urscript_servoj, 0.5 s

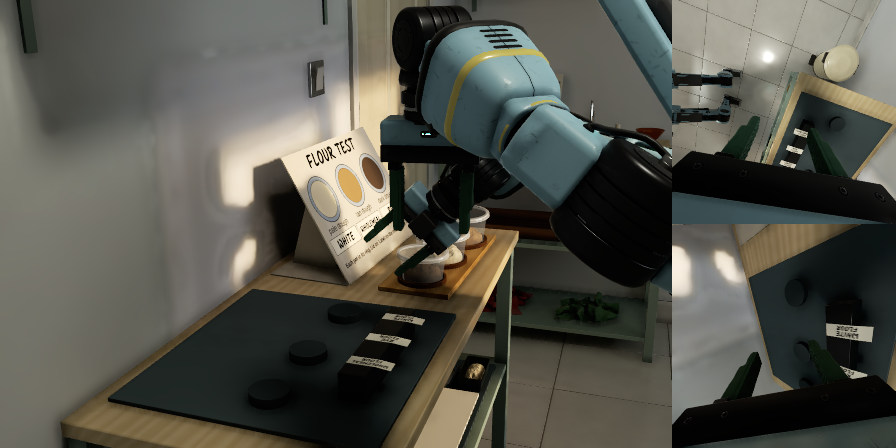R joints 139 27 -97 104 56 -81 -7, 639 -101 968, 73 -6 -68, -68 1 -73, 66. L joints 156 35 -88 81 -65 114 142, 517 219 1122, 0 0 -100, 100 0 0, 66. Torso joints 307. Base. Camera 394 1054 1370, 26 -92 -28, -96 -27 -3
servoj([2.4253, 0.4774, -1.6956, 1.8101, 0.9798, -1.4053, -0.1241]) # right
rq_move(102) # right
servoj([2.7220, 0.6127, -1.5391, 1.4198, -1.1424, 1.9810, 2.4778]) # left
rq_move(102) # left
set_torso([0.307])
set_base([0.000, 0.000, 0.0000])

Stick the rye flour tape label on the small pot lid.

servoj([2.4247, 0.4806, -1.6955, 1.8114, 0.9795, -1.4031, -0.1253]) # right
servoj([2.7223, 0.6092, -1.5398, 1.4177, -1.1425, 1.9816, 2.4787]) # left
set_base([-0.012, 0.033, 0.0413])
